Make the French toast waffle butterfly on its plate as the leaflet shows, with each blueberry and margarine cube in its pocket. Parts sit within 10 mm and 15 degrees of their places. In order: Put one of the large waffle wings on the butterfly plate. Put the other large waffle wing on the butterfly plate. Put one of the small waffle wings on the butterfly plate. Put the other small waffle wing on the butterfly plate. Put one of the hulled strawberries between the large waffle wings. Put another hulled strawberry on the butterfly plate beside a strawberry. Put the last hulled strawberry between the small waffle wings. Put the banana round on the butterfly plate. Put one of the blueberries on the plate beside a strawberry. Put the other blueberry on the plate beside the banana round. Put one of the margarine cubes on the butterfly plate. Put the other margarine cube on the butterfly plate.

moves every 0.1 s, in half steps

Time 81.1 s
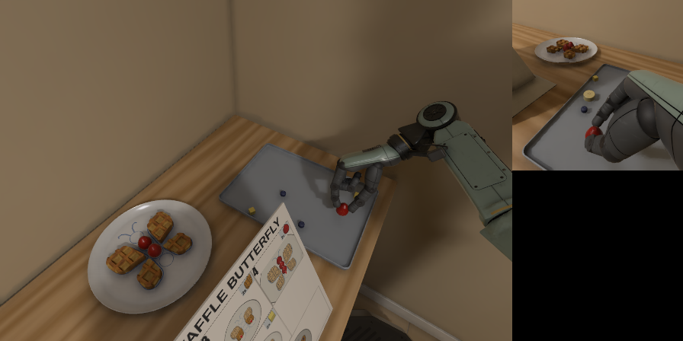C548 R553628339481585451407501537005t519540649i521576650m508553583r487550573e599575274

R393484486499480501500m500500498r500500498
R389490487500480503500
R389494487500482503500
R389496484500486503500
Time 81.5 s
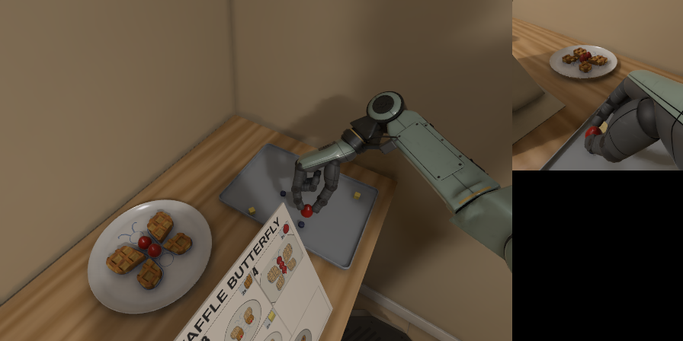C548 R529626336490585449402501521005t519540649i521575650m508553581r487550571e595575282

R389498484500488503500
R390498486500490503500
R390500486500492503500
R390500486500492503500
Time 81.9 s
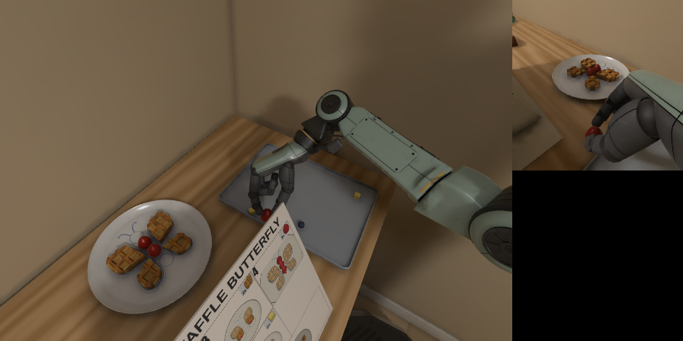C548 R505625332495585448401501512005t519540649i521575650m508553581r487550571e586572291

R390500486500494503500
R390502486500496503500
R390502486
R391502487501498501500
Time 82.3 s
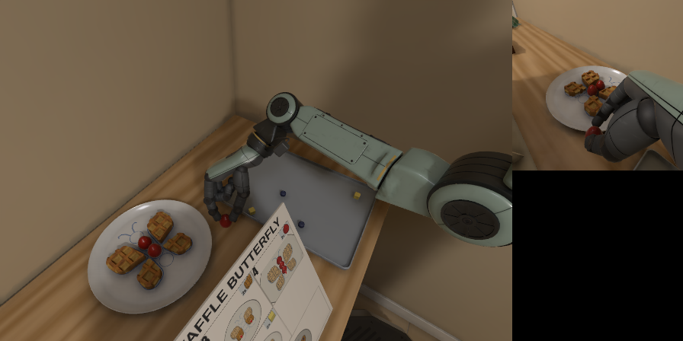C548 R483626329497585447400501507005t519540649i521575650m508553581r487550571e572567300

R391504487
R394506487500500503500
R408506488
R425508491
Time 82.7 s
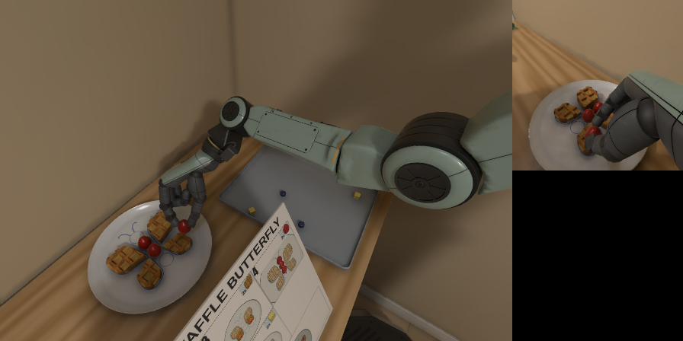C548 R458627325498584446400501505005t519540649i521575650m508553581r487550571e554557307

R446512496
R465514498
R483510500
R496504501
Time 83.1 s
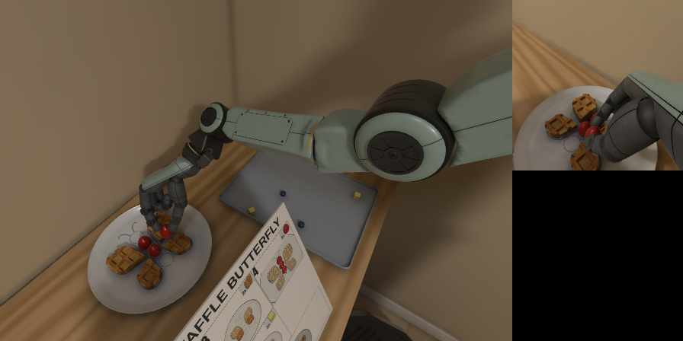C548 R449629324497584446400500506005t519540649i521575650m508553581r487550571e545550311

hold
hold
R500502483
R500506465
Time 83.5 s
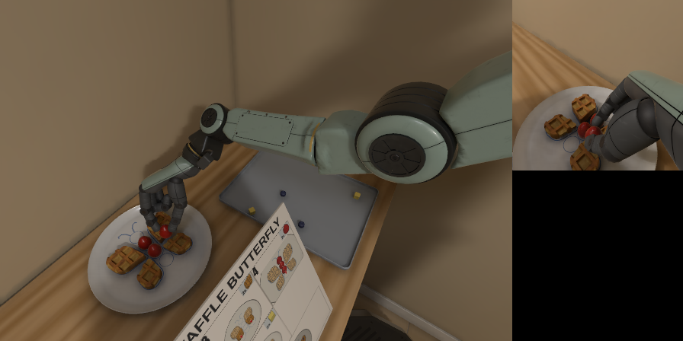C548 R449630324497585447400500506005t519540649i521575650m508553581r487550571e546551310

R500514453
R501520452
R501530466
R499536482
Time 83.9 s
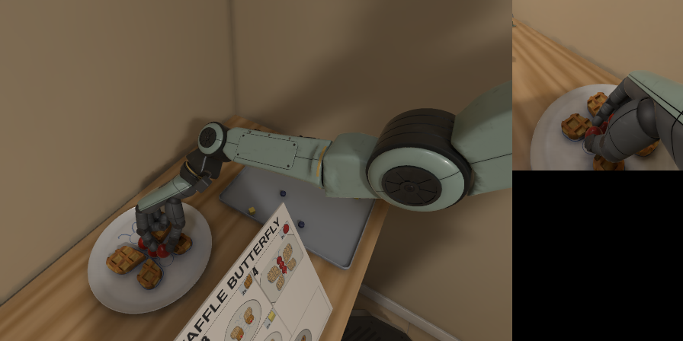C548 R449634314497585447400500506005t519540649i521575650m508553581r487550571e548555304

R500532494
R500522500
R500512500
R500502500
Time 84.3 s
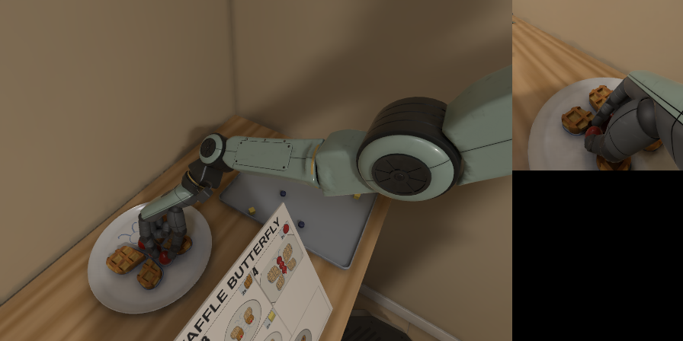C548 R449640313497584447400500506005t519540649i521575650m508553581r487550571e545552306

hold
hold
Rt501504499i500496499m500500499
Rt500501500i500499500m500500499
